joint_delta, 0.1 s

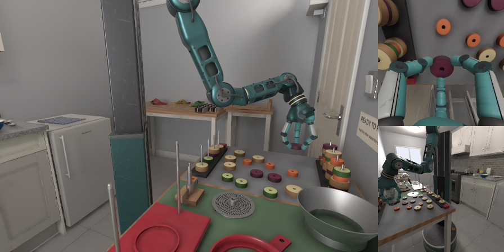R joints 1 17 88 -35 -86 -120, 508 -68 963, 0 0 -100, -43 90 0, 39, tips 0 -26 152, 25 14 152, -26 15 152. Torso joints 840. Base. Camera -15 -737 1231, 14 96 -25, 99 -15 -2

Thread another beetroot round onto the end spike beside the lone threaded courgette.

R500497506500498499485t500523489i473484485m528485485 B496500498
